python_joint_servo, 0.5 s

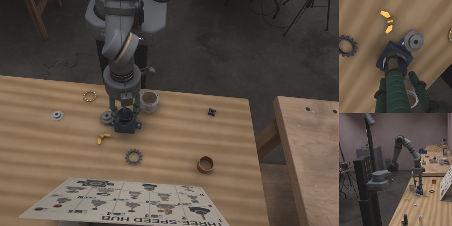R joints -24 19 12 137 -9 35 9, 449 84 88, 0 0 -100, -24 -97 0, 55. Torso joints 775. Base. Camera 868 162 795, -52 9 -85, -3 99 12
arm.servo_j([-0.415, 0.332, 0.217, 2.389, -0.156, 0.616, 0.162])
arm.gripper.move(0.055)
torso.move(0.775)
base.move(0.000, 0.000, 0.000)

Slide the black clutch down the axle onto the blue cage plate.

arm.servo_j([-0.403, 0.314, 0.133, 2.344, -0.197, 0.766, 0.128])
